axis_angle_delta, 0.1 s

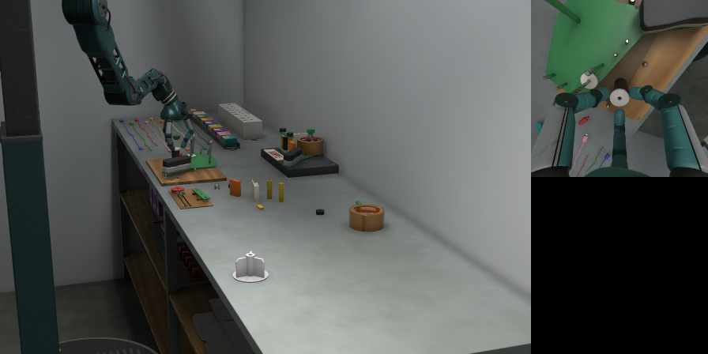R 397 394 879, 0 -1 -100, -100 9 0, 37, tips 0 -27 152, 23 14 153, -23 13 153. Base. Camera -117 -2298 1526, 29 92 -27, 95 -30 0

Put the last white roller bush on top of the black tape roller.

position: 0.0 0.0 -0.2; rotation: -0.01 0.00 -1.00 0.5; gripper: 3.8; thumb: 0.0 0.0 0.0; index: 0.1 0.0 0.0; middle: 0.0 0.0 0.0
